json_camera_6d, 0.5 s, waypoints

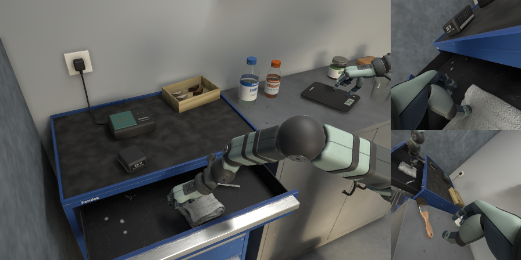R 503 -132 1051, -31 70 64, -92 -39 -1, 18, tips 13 18 104, 13 61 106, 5 37 63, -8 34 55. L -46 224 954, -14 65 75, 97 -7 24, 32, tips 12 -9 104, 12 -69 105, 5 -37 62, -8 -34 56. Camera 806, 0 -79 -61
{"right": {"position": [0.503, -0.132, 1.051], "rotation": [-0.245, 0.593, -0.767, -0.920, -0.391, -0.009], "gripper": 0.018, "thumb": [0.013, 0.018, 0.104], "index": [0.013, 0.061, 0.106], "middle": [0.005, 0.037, 0.063], "ring": [-0.008, 0.034, 0.055]}, "left": {"position": [-0.046, 0.224, 0.954], "rotation": [-0.211, -0.756, 0.620, 0.967, -0.069, 0.245], "gripper": 0.032, "thumb": [0.012, -0.009, 0.104], "index": [0.012, -0.069, 0.105], "middle": [0.005, -0.037, 0.062], "ring": [-0.008, -0.034, 0.056]}}

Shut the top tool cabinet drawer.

{"right": {"position": [0.504, -0.132, 1.051], "rotation": [-0.245, 0.592, -0.768, -0.920, -0.393, -0.010], "gripper": 0.018, "thumb": [0.013, 0.018, 0.104], "index": [0.013, 0.061, 0.105], "middle": [0.005, 0.037, 0.062], "ring": [-0.008, 0.034, 0.056]}, "left": {"position": [0.021, 0.193, 0.905], "rotation": [-0.392, -0.683, 0.616, 0.918, -0.248, 0.309], "gripper": 0.032, "thumb": [0.012, -0.010, 0.104], "index": [0.012, -0.068, 0.105], "middle": [0.005, -0.037, 0.062], "ring": [-0.008, -0.034, 0.056]}}
